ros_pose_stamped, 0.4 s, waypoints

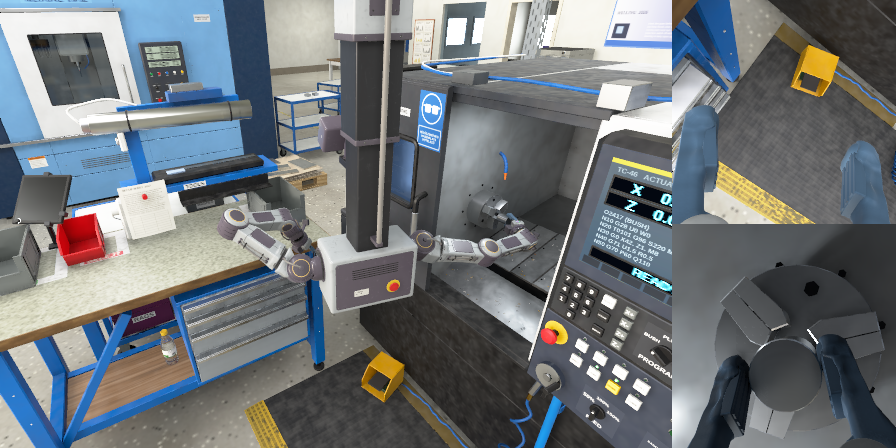R 218 -776 79, 96 -28 0, 0 0 -100, 39. L 325 123 39, 28 -43 -86, -80 -59 4, 72. Base. Camera -994 408 892, 84 -26 -47, -30 -95 -2
right_pose: {position: {x: 0.2180, y: -0.7763, z: 0.0787}, orientation: {x: -0.425, y: 0.568, z: -0.564, w: 0.423}}
right_gripper: {position: 0.0386}
left_pose: {position: {x: 0.3254, y: 0.1228, z: 0.0394}, orientation: {x: 0.863, y: -0.429, z: 0.228, w: 0.138}}
left_gripper: {position: 0.0720}
base: {forward: 0.0000, left: 0.0000, turn_left: 0.000}

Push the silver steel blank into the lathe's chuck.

right_pose: {position: {x: 0.2311, y: -0.7812, z: 0.0807}, orientation: {x: -0.422, y: 0.570, z: -0.566, w: 0.421}}
right_gripper: {position: 0.0295}
left_pose: {position: {x: 0.3255, y: 0.1226, z: 0.0392}, orientation: {x: 0.863, y: -0.429, z: 0.228, w: 0.138}}
base: {forward: 0.0000, left: 0.0001, turn_left: 0.000}
